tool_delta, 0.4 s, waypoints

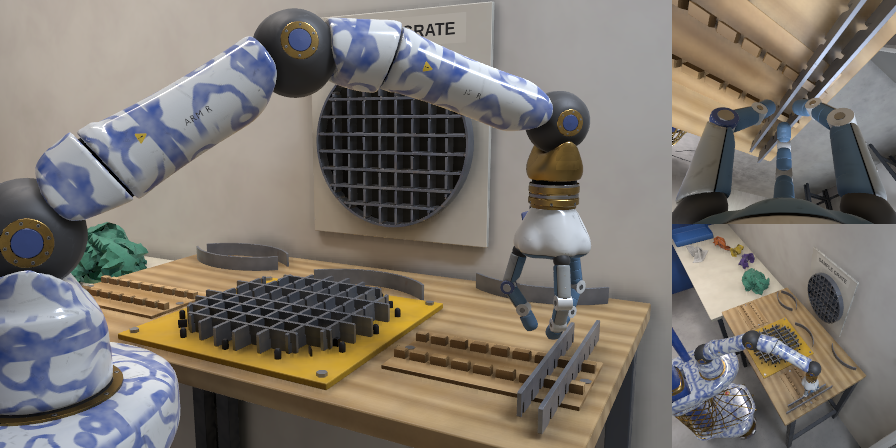R 264 279 805, -1 100 -1, 87 0 -49, 24, tips 0 -20 147, 17 10 147, -18 10 147. Base. Camera 354, 0 18 98, 100 2 0

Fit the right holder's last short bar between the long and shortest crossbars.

R496510517499500504499t500499500i500500500m500500500 B500500500
